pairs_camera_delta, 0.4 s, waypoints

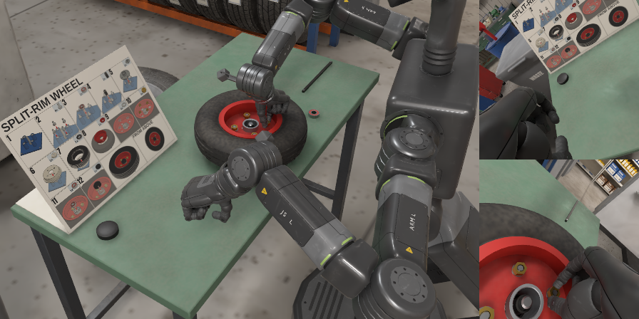R 77 -108 1420, 1 75 66, 50 -58 65, 3, tips 15 33 124, 16 59 125, 7 45 63, -10 43 56, -22 42 51. L -65 117 1033, 0 75 66, 92 26 -29, 9, tips 18 -30 106, 18 -65 108, 6 -43 74, -10 -40 66, -22 -39 59. Base. Camera 940, 0 -75 -66

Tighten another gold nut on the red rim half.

R: position x=+0 y=+1 z=+0 rotation rx=-0.6 ry=-1.7 rz=-0.9 grip=+3 thumb thumb_x=-2 thumb_y=-1 thumb_z=+0 index index_x=+0 index_y=+3 index_z=+0 middle middle_x=+0 middle_y=+0 middle_z=+0 ring ring_x=+0 ring_y=+0 ring_z=+0 little little_x=+1 little_y=-1 little_z=+0 | L: position x=+0 y=+0 z=+0 rotation rx=+0.0 ry=+0.0 rz=+0.1 grip=+1 thumb thumb_x=+0 thumb_y=+0 thumb_z=+0 index index_x=+0 index_y=+1 index_z=+0 middle middle_x=+0 middle_y=+0 middle_z=+0 ring ring_x=+0 ring_y=+0 ring_z=-1 little little_x=+0 little_y=+0 little_z=-1 | base forward=+0 left=+0 turn_left=+0.0
